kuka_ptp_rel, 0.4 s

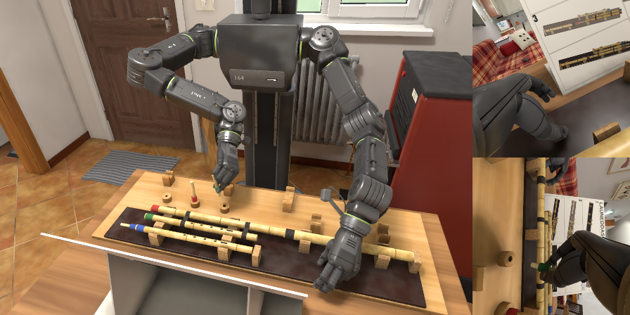R joints 92 17 -113 106 27 -75 58, 552 -10 100, 46 -43 -78, 77 63 10, 2, tips 13 28 105, 13 49 107, 6 37 56, -8 35 50, -18 33 45. L joints 51 30 -35 52 65 -47 3, 705 271 36, 11 -38 -92, -99 0 -12, 51, tips 13 -7 105, 20 -71 105, 5 -71 105, -8 -34 55, -18 -33 50. Torso joints 647. Base. Camera 1132 227 632, -78 -25 -57, -27 96 -4

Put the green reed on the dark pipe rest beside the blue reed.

R: PTP_REL {A1 -1.37, A2 14.68, A3 4.99, A4 3.20, A5 -0.39, A6 13.31, A7 3.60}
R: GRIP(0.0)
L: GRIP(53.4)
